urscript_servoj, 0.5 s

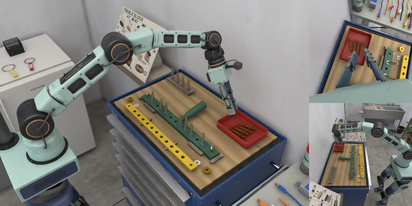R joints 10 56 -8 49 -21 67 51, 691 -277 129, 5 -47 -88, -85 -48 20, 27. Torso joints 439. Base. Camera -55 -866 905, 43 65 -63, 81 -58 -6
servoj([0.1658, 0.9699, -0.1360, 0.8545, -0.3747, 1.1741, 0.8959])
rq_move(205)
set_torso([0.439])
set_base([0.000, 0.000, 0.0000])

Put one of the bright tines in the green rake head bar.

servoj([0.2259, 0.8983, 0.1782, 0.9018, -0.3332, 1.2227, 0.2007])
